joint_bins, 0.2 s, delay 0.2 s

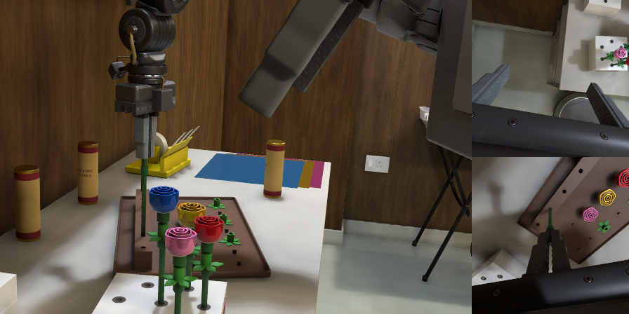R joints 113 38 -127 92 -68 17 2, 559 -359 198, 0 0 -100, -65 -76 0, 6. L joints -30 128 49 122 -56 15 134, 509 312 409, 45 -22 -87, -45 -89 0, 110. Torso joints 783. Base. Camera 617 683 451, -20 -95 -24, -98 19 6

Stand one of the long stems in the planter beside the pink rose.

135 128 130 128 122 133 127 1 128 128 128 128 128 128 128 255 128 128 128 128
